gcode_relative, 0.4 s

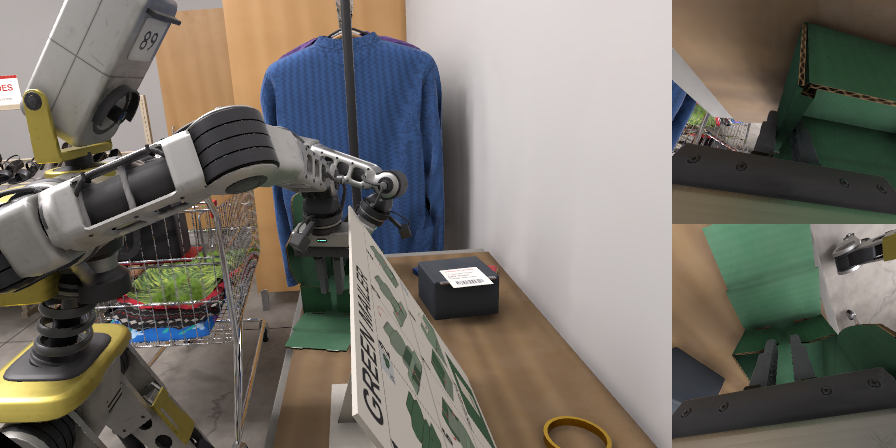R 424 54 71, 5 14 -99, -96 28 0, 18. L 450 255 48, -54 14 -83, -28 -96 2, 18. Base. Camera 432 -793 423, 1 96 -27, 100 -3 -7

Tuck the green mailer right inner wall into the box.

T1 G91 G1 X0.0 Y0.0 Z0.0 A0.0 B0.0 C0.0 S20.9
T2 G91 G1 X2.0 Y0.0 Z3.3 A1.8 B7.3 C-0.2 S7.1
